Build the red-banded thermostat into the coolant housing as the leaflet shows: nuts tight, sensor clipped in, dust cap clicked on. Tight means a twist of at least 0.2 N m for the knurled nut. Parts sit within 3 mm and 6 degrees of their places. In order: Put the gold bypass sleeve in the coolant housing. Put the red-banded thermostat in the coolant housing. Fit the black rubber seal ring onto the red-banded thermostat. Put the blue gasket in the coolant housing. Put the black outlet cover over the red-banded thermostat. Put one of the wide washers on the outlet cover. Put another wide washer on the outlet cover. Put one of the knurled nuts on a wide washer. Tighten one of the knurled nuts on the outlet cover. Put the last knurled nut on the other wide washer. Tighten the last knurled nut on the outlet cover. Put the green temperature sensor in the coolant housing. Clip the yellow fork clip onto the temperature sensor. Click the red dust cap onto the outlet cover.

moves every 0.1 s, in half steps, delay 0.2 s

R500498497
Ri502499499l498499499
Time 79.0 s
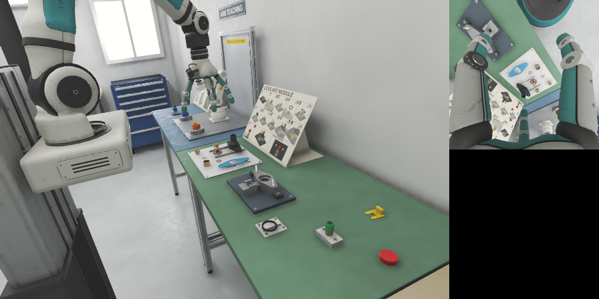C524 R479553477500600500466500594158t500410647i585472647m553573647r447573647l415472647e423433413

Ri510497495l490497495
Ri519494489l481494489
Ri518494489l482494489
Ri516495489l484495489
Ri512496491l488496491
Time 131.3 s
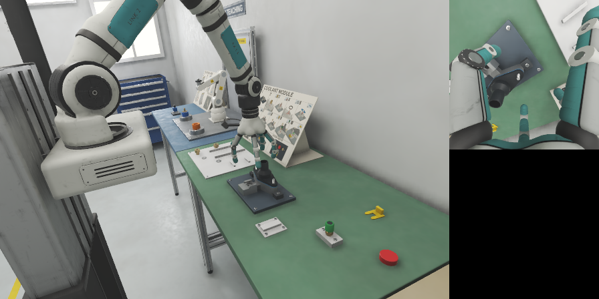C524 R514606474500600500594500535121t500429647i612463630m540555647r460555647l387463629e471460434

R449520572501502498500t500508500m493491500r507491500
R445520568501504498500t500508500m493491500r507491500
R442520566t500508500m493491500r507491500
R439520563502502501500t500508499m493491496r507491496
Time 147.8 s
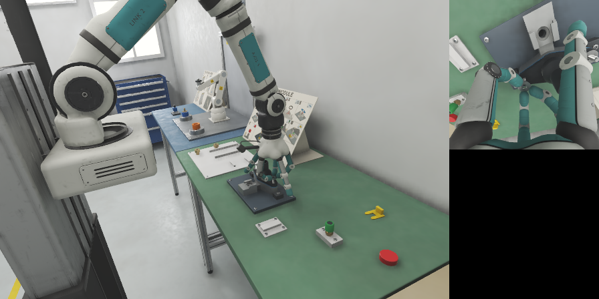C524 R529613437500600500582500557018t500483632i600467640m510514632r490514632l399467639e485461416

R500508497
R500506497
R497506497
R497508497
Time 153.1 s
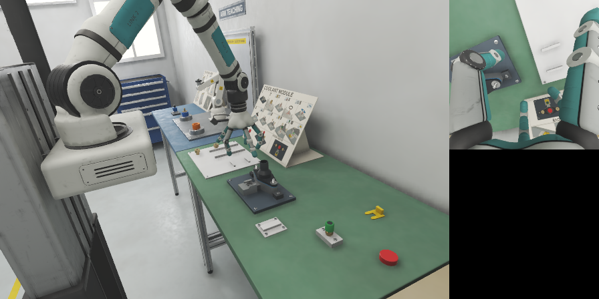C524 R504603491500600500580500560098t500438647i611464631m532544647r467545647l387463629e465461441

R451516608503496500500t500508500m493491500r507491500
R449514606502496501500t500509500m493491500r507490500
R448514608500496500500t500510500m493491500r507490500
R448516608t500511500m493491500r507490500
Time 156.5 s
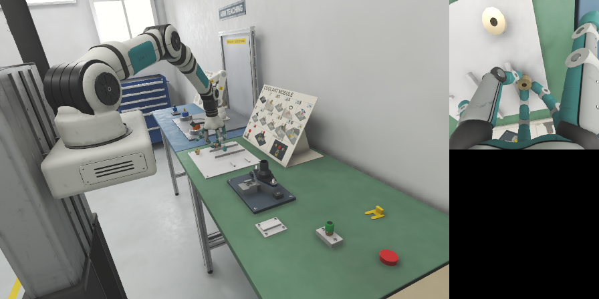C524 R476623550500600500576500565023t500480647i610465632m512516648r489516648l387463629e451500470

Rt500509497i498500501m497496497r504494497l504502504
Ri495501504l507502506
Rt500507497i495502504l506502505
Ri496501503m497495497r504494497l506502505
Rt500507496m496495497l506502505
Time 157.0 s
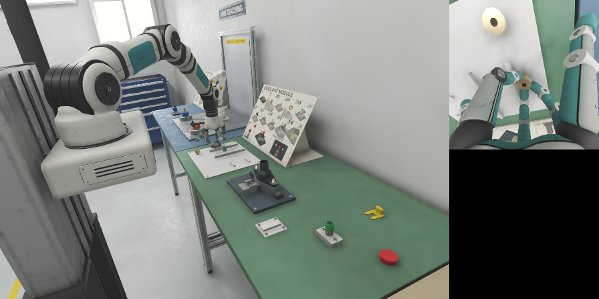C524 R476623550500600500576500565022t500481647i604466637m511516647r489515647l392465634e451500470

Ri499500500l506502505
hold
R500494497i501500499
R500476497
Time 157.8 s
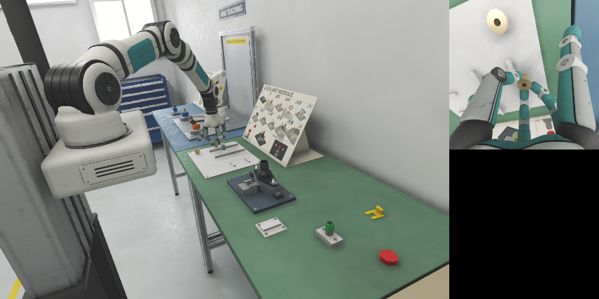C524 R477617548500600501576500565022t500481647i596469643m511516647r489515647l400468640e451492468

R547460398498494499500m496493496
R550468395498494499500
R548472394500492500500
R548472394499492502500t500510495
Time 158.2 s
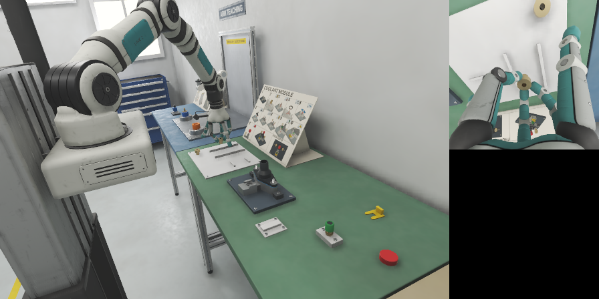C524 R487608529500600501574499568021t500481647i595469643m511515646r489515647l400468640e456475458

R548472394497492500500
R548472394498492499500
R548472394498492499500
R548472394498494499500
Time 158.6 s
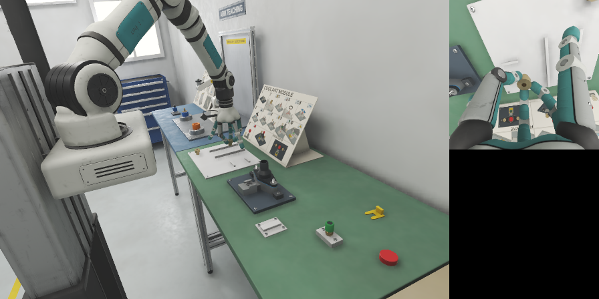C524 R497603507500600501569500572021t500481647i595469643m511515646r489515647l400468640e462463446

R548474394498494499500
R548478394499494502500
R550486395499494502500
R543508406
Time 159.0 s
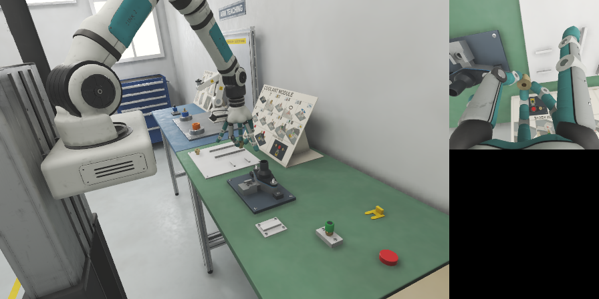C524 R508597484500600501565499576021t500481647i595469643m511515646r489515647l400468640e466455433

R533530423
R518542455498500499500
R507540482
R500522497
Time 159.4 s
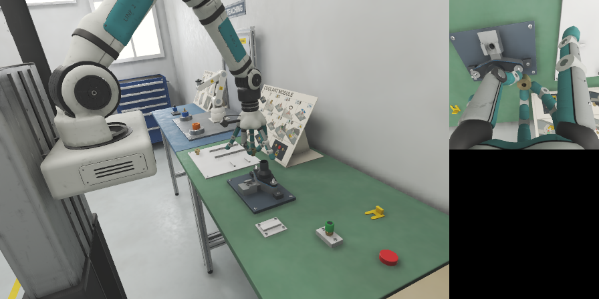C524 R517601466499600501564500577021t500481647i595469643m511515646r489515647l400468640e472456428

hold
hold
R498498496
Rm496495497r504492496
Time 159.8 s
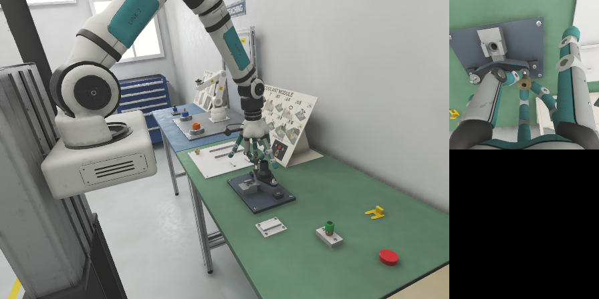C524 R518605465500600500564500577021t500481647i595469643m511515646r489515647l400468640e474458429

hold
hold
R500500500
R500504500
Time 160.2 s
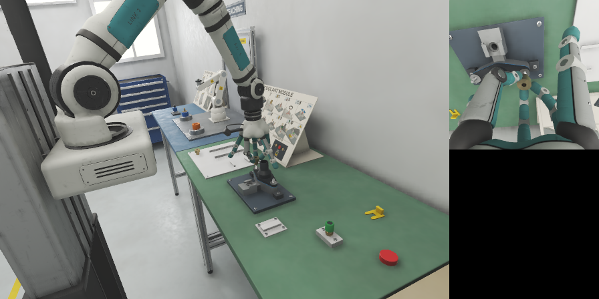C524 R518605465500600500564500577021t500481647i595469643m511515646r489515647l400468640e474458429

R498508499
R500508497
R500508497
R500508497
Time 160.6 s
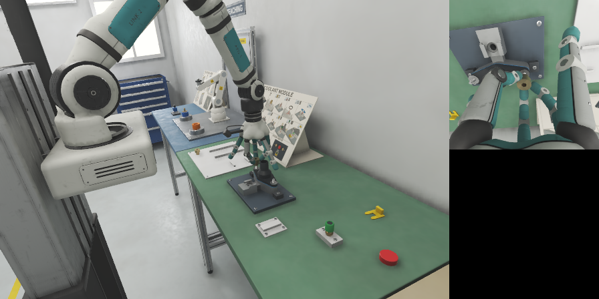C524 R518607465500600500564500577021t500481647i595469643m511515646r489515647l400468640e475459430

R498508499
R498506499
hold
hold
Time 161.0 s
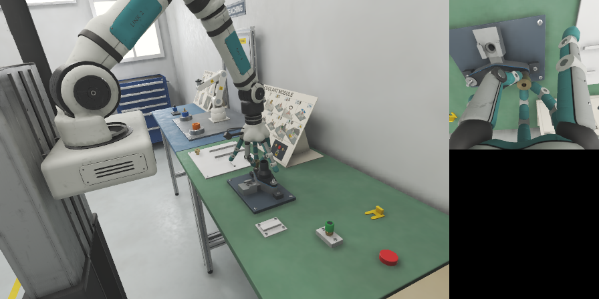C524 R518609466500600500564500577021t500481647i595469643m511515646r489514647l400468640e476460430

R500500497500498500500t500505498i503499498m498497499r502496498
Rt500499500i501500500m500499500r500499500
Rm500501500r500501500
Rm500501500r499501500
Rt500500499m501501500r499501500
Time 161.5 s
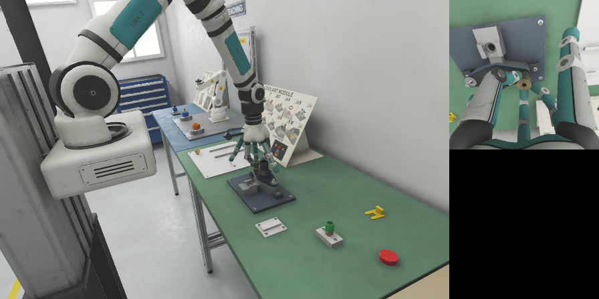C524 R518609466500600500563500578023t500479647i595470643m512516647r489515647l400468640e476461430

Rt500499500m501501500r499502500l499500499
Rt500495500i504498497m503504500r497505500l497499498
Rt500492500i510496493m505507500r495507500l492497494
Rt500492500i512496491m505507500r495508500l492497493
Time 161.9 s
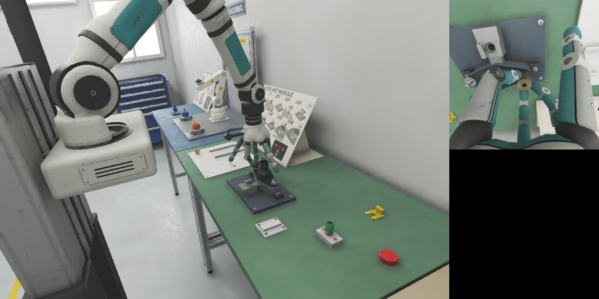C524 R518610466500600500563500578028t500477647i596469643m513518647r487517647l400468640e476461430

Ri512496491
Ri508498493l496499497
R500498497i506498494
R512500495
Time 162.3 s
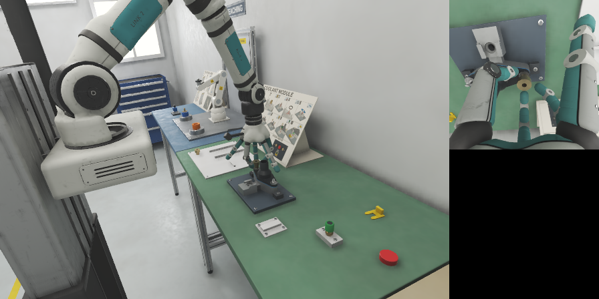C524 R518610466500600500563500578044t500470647i609465633m517524647r483525647l395466636e476461430

R528502492l496499497
R541500501l496499497
R542498512i501500499l496499496
R518498516l497499497
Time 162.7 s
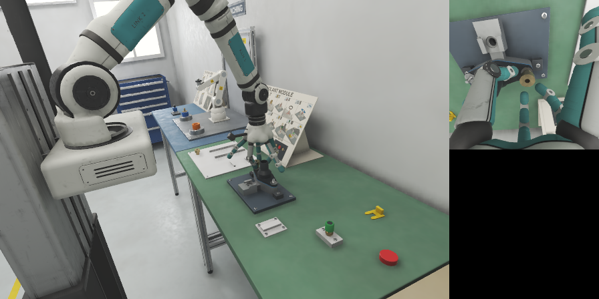C524 R523610465500600500563500578045t500469647i612464629m518524647r482525647l390465632e478463430

R493498515l496499496
R476498506l496499496
R473498501r500500499
R469498508t500501499l496498496
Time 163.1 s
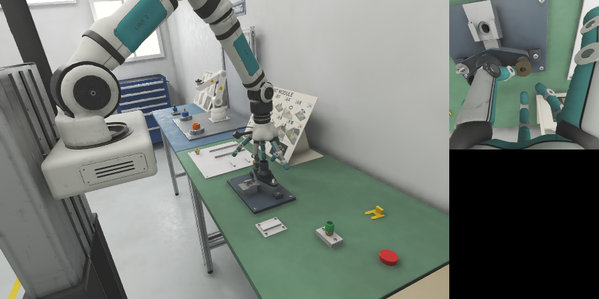C524 R525610468500600500563500578046t500468647i613464629m518525647r482525647l390465632e479464431

R476498516
R485498521t500506498l497499497
R493498523t500508497l500500499
R502498525t500510497
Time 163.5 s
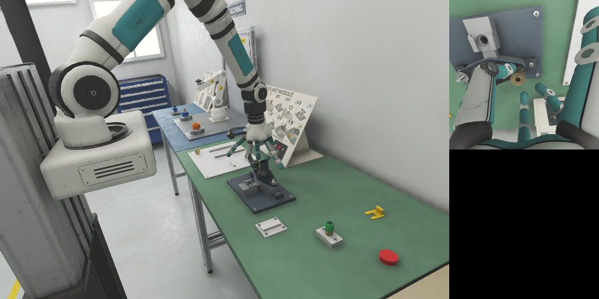C524 R520610470500600499563501578049t500463648i613464629m518525647r482525646l387463629e476463433

R506496524t500511496
R492496512t500512496l499500500
R478498492t500512496l500500501
R484498460t500505499l500500501
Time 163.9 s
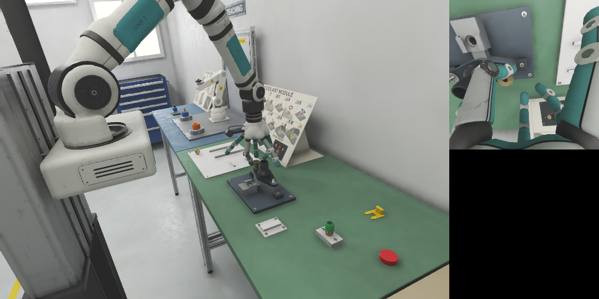C524 R519610475500600500563500577044t500471646i613464629m518525647r482525646l387463629e475464435

R509496440t500497502
R543498452t500494502
R564498483t500495502l499500499
R538500508t500497501
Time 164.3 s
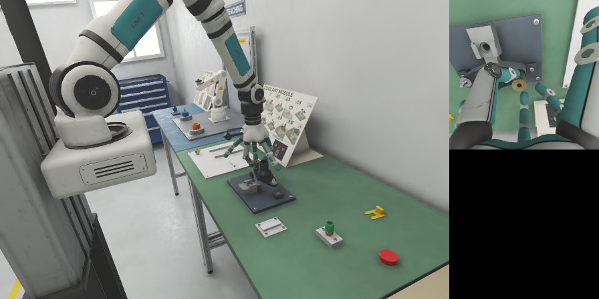C524 R521610466500600500563500577043t500472646i613464629m518525647r482525646l388464630e477462430

R500498518t500499500
R478496513l498499498
R473496504
R471498507t500502499
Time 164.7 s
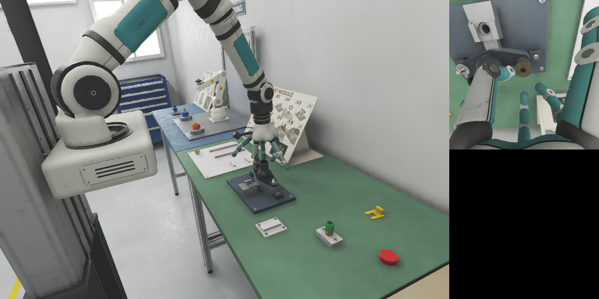C524 R525610468500600500563500578046t500468647i613464629m518525647r482525646l388464631e479464431

R476498516t500504499l500500499
R485498521t500507498
R493498523t500509498l499500499
R502498525t500510497l498499498
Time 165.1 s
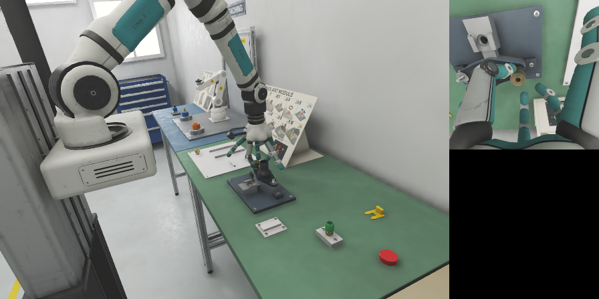C524 R520610470500600499563501578049t500463648i613464629m518525647r482525646l389464631e476463433

R505496525t500511497l498499498
R492496512t500512496l497499497
R478498492t500512496
R485498459t500503499
